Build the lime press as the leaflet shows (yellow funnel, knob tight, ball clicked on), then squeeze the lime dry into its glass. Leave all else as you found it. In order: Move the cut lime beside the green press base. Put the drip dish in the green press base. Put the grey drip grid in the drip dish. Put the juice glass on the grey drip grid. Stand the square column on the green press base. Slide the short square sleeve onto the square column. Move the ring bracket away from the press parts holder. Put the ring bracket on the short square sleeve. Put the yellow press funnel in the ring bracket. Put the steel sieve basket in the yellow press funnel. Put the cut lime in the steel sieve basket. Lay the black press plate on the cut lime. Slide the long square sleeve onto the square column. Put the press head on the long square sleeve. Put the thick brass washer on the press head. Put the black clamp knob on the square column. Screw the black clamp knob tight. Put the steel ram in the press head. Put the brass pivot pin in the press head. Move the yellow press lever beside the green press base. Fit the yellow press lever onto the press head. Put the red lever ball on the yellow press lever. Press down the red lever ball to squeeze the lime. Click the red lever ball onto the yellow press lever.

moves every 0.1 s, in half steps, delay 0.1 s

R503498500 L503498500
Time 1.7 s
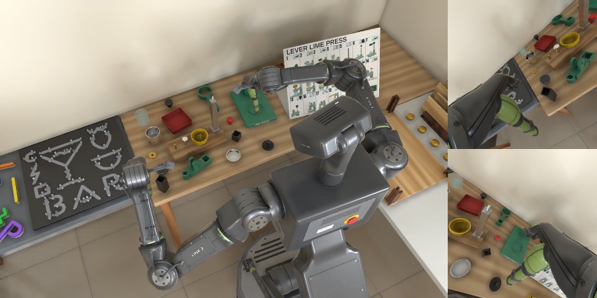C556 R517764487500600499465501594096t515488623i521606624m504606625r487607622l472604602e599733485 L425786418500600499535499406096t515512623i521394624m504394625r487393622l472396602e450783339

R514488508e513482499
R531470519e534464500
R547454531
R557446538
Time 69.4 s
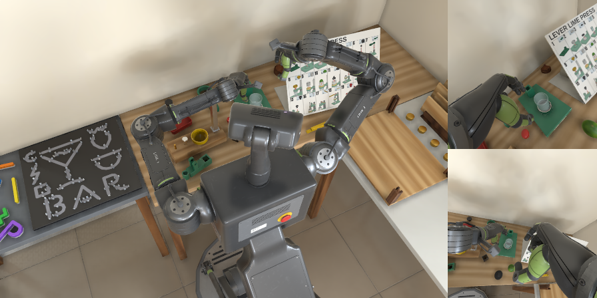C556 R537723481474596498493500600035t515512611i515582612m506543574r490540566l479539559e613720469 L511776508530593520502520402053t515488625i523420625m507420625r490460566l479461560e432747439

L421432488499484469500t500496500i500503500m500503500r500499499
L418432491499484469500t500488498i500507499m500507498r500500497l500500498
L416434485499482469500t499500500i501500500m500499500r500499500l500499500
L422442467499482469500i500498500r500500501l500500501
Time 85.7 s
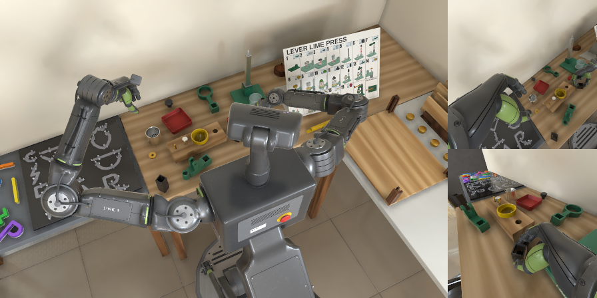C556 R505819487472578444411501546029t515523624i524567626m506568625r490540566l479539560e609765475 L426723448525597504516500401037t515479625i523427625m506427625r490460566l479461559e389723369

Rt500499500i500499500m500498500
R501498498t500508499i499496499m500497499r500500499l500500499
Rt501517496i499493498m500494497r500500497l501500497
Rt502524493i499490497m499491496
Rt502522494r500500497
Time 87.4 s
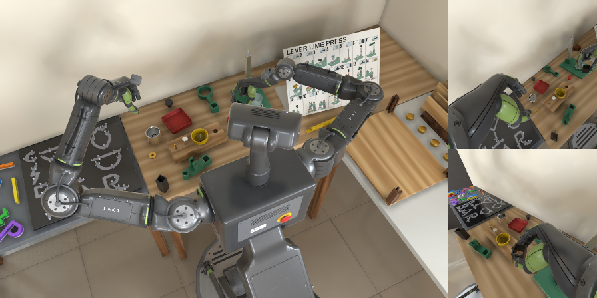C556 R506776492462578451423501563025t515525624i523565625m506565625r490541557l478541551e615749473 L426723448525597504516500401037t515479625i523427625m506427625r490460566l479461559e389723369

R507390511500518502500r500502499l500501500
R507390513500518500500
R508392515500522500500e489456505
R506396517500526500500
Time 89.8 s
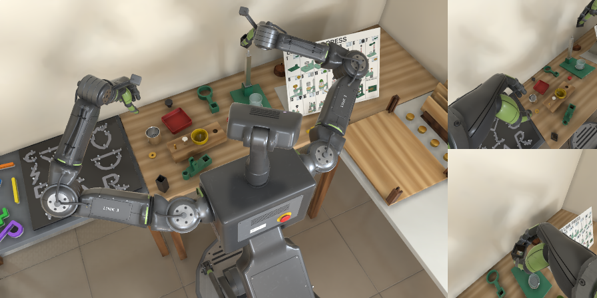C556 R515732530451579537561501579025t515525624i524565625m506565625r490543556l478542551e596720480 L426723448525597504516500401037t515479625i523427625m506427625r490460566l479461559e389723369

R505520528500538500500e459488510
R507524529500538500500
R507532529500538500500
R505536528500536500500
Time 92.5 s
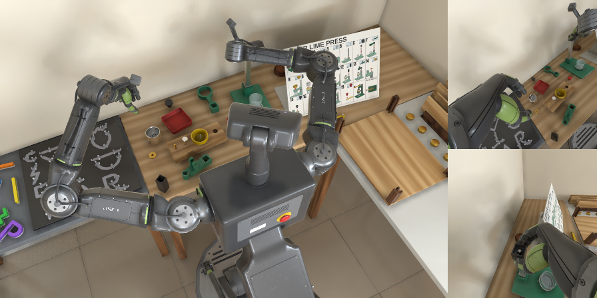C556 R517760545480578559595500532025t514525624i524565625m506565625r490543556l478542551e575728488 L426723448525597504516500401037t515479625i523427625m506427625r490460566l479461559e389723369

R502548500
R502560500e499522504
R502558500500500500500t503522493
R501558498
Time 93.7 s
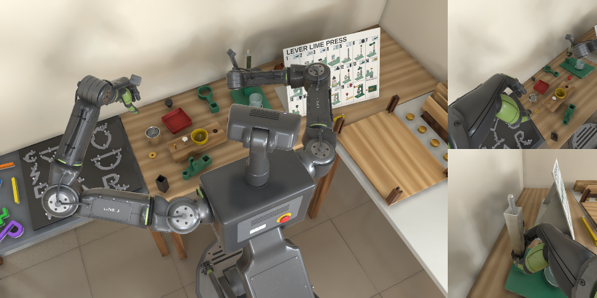C556 R517796545480579559595500532025t515525624i524565625m506565625r490543556l478542551e574744491 L426723448525597504516500401037t515479625i523427625m506427625r490460566l479461559e389724370

R502518500
R500508500
hold
hold
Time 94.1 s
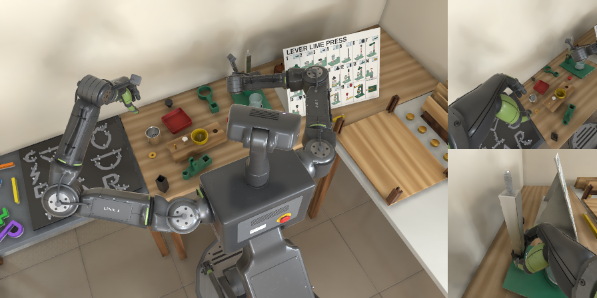C556 R517801545480578559595500532025t515526624i524565625m506565625r490543556l478542551e574746491 L426723448525597504516500401037t515479625i523427625m506427625r490460566l479461559e389724370

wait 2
Lt500501500i500498501
Lt500508501i500490502m500495501r500501505l500501501
Lt500520501i499482502m499484502r499499525l501502514
Lt500528499i498474499m498473501r496473550l499491538
Lt500525497i498477497m498473499r497443549l495459546
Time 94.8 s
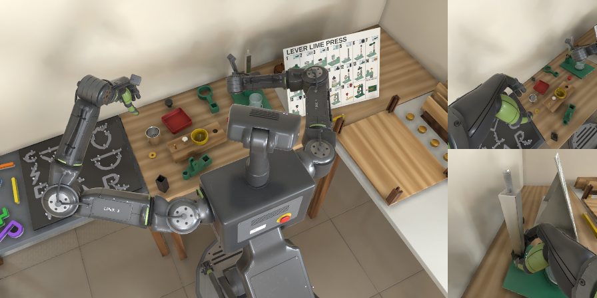C556 R517801545480579559595500532025t515526624i524565625m506565625r490543556l478542551e574746491 L426723448525597504516500401053t515487626i523417627m506421627r490462574l479463563e389724370

Lr498441529l491438529
Lm499492498r501464507l494448507
Lr501484498l498473494
Lr500491498l500490495
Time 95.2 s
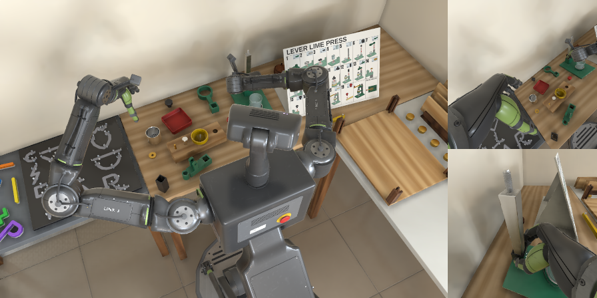C556 R517801545480579559595500532025t515526624i524565625m506565625r490543556l478542551e574746491 L426723448525597504516500401096t515511623i521395624m504395626r487402623l472407607e389724370

Rt502517496i499491497m500492497 L505502503t500490501i500505501m500506500r500502499l501505502
R502498500t501506499i500497499m500497499 L517522521503510505500t500483501i500512501m500513500r500511500l500512504
R502496500t500499500i500501500m500501500 L531544542505518511500t500484501i500514500m500513500r500512500l500512504
Rt500497500i500503500m500503500 L541560558508524515500t500486500i500511500m500512500r500511500l499513501
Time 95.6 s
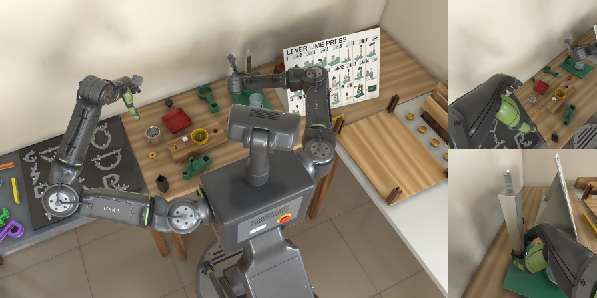C556 R517801545480579559595500532025t515525624i524565625m506565625r490543556l478542551e574746491 L427725450524597504513501401087t515503624i521401626m504400625r488402622l473408608e389724371

Rt500495500i500505500m500505500 L546568565510528516500t500486500i500512500m500512500r500512500
R501498498t500489500i500513500m500513500r500498504l501498502 L548570565510530516500t500486500i500513500m500512500r500512500
R503492493t500493500i500511500m500510500r500499504l500499502 L548570565510530516500t500488500i500512500m500512500r500512500
R509472477i500506500r500498507l501498505 L546570565510528516500t500497500i500511500m500512500r500511500l500504500e509514553
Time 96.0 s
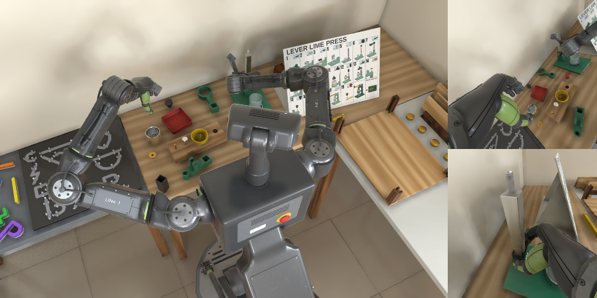C556 R517800545480578559595500532038t515519624i524572626m506572625r490542557l478541552e574746491 L436740464513599506492507401053t515485624i521417625m504416625r488417622l472422609e389728381

R516450461500498498500t501500500m500501500l500499504 L546570565510528516500t500498500i500505500m500505500r500505500l500505500
R519440450497488497500r500500504 L548568563510528516500t500498500i500504500m500505500r500504500
R518440446497478495500r500500502l500500502 L546570563510528516500t500501500i500501500m500501500
R518442446496470491500r500500502 L546570565510528516500t501495499i500504499m500502499
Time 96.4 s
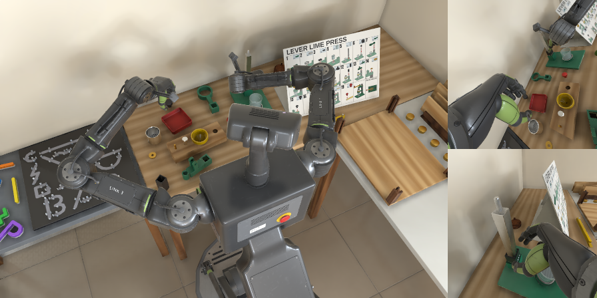C556 R520792538479579557593499536048t515515624i524578626m506578625r490541563l478539556e579742490 L445756479503599511469511405038t515480624i521427625m504426625r488426622l472426609e392732393

R519446448493468489500l500500502e551464482 L544570566510528516500t500498500i500501500m500501500
R517448449494468491500r500500502e555464479 L544570566510528516500t501493499i500504499m500502500
R517448449494466491500 L544570564510528516500t501487498i500507499m500504500
R517446449493466489500l501500501 L544570564512528516500t500502500i500499500m500501500e536528557
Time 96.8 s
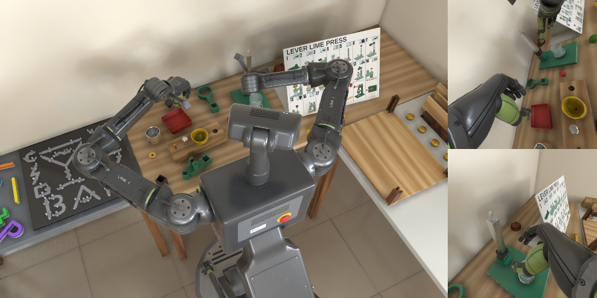C556 R523780526472583548582495557048t515515624i524578626m506578625r490541566l478539558e591735486 L455772494493598518448512416032t515476624i521430625m504428625r488428622l472426609e397738408

R517448449493466489500 L544570566512530516500
R515448451494466491500 L542570564510528516500i500495501
R515448451494466491500 L542572564510528516500
R515448449494468491500 L542572564510528516500
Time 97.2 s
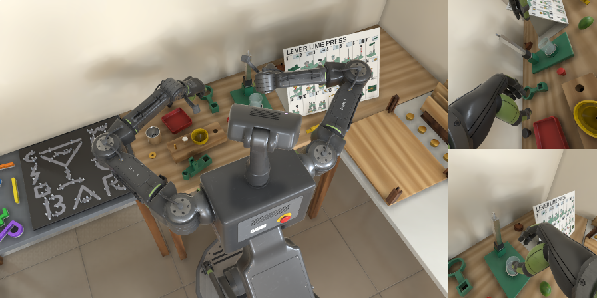C556 R527769515467587536564493576048t515515624i524578626m506578625r490541566l479539559e603730480 L465788509486595527429509430032t515477624i521429625m504429625r488428622l472426609e407745421

R514446447493468489500 L542570564510528516500
R515446449493466489500 L539568563510528516500
R515448449494466491500e537486467 L536564557510526514500
R515448449494466491500 L527548543509520510500
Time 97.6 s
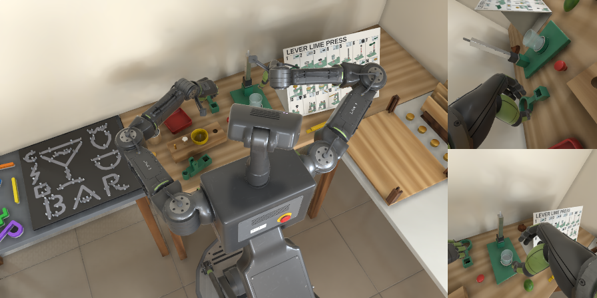C556 R530757504466591523542493590048t515515624i524578626m506578625r490541567l479539559e611728473 L474804524481591537415503448034t515478624i521429625m504429625r488428622l472426609e421755432

R512448448493466489500 L517528527506512507500
R510448448493466489500 L507512513503506503500
R513446450494466491500 L500502502502502501500
R513450450494468491500
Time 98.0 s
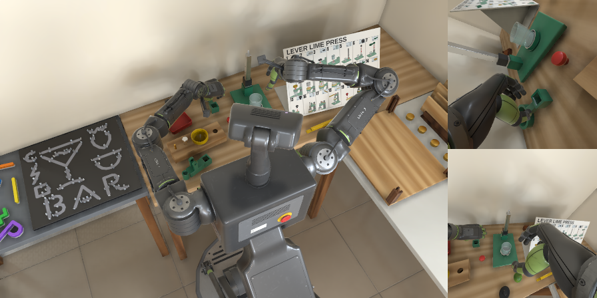C556 R534746492468594510517495598048t515515624i524578626m506578625r490541567l479539559e618725467 L479812531480589542409500458034t515478624i521429625m504429625r488428622l472426609e430760437

R512454454494472491500
R508464465494478493500
R505476478497484497500
R501488487
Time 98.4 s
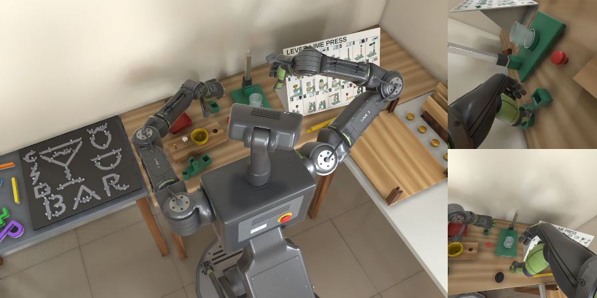C556 R537737483473596500496499600048t515515624i524578626m506578625r490541567l479539559e620724464 L479812531480588543409500458034t515478624i521429625m504429625r488428622l472426609e430760437

hold
hold
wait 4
R497498497 L498496499
hold
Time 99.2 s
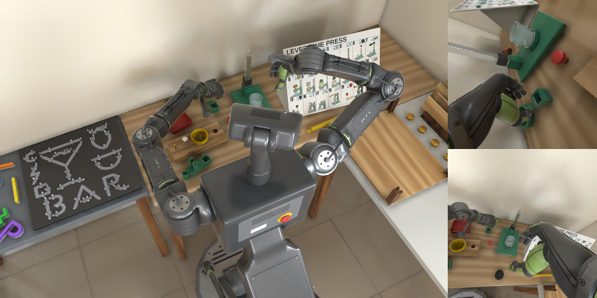C556 R537736482473596498493500600048t515515624i524578626m506578625r490541567l479539559e620724464 L479812531480588543409500458034t515478624i521429625m504429625r488428622l472426609e430760437

R497498497 L497496497
hold
hold
L493512506
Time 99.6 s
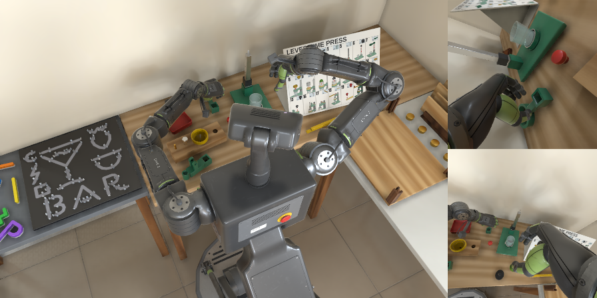C556 R537736482473596498493500600048t515515624i524578626m506578625r490541567l479539559e620723464 L478812531480588543409500458034t515478624i521429625m504429625r488428622l472426609e430760437

L487528513498500500500
L485534516
L489532515
L492524510500500500500
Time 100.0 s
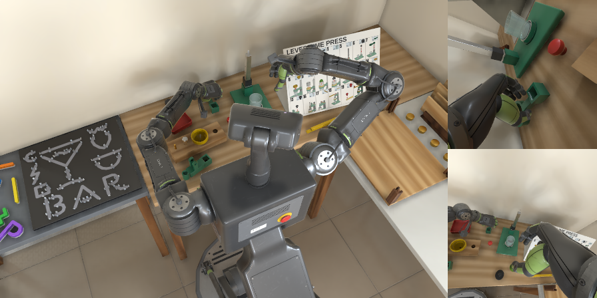C556 R537736482473596498493500600048t515515624i524578626m506578625r490541567l479539559e620723464 L476818534480589541409499458034t515478624i521429625m504429625r488428622l472426609e433763438

L493518506
hold
L500500498
L498500499
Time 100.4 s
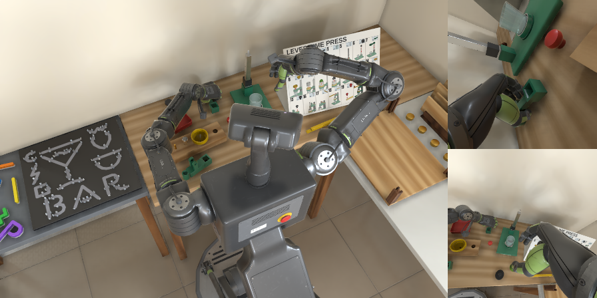C556 R537736481473596498493500600048t515515624i524578626m506578625r490541567l479539559e620723464 L475821536480589541409499458034t515478624i521429625m504429625r488428622l472426609e436766438

hold
Lt500496500i500505500m500504500r500505500l500505500
hold
Li500505500m500504500r500505500l500505500
Lt500497500i500505500m500504500r500505500l501505500
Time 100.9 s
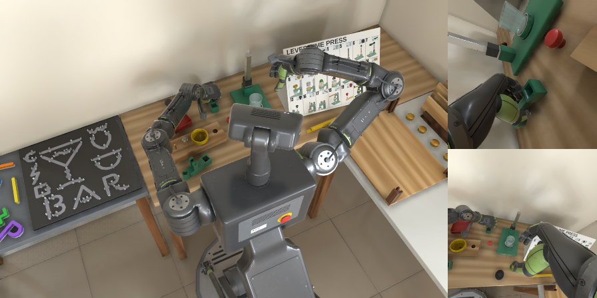C556 R537736482473596498493500600048t515515624i524578626m506578625r490541567l479539559e620723464 L475821536480589542409499458027t515475624i521433625m504433625r488431622l472431609e436766438

Li500505500m500504500r500505500l501506500
Lt500497500i500505500m500504500r500506500l500505500
Lt500497500i500505500m500504500r500506500l500505500
Lt500501500i500505500m500504500r500506500l500505500
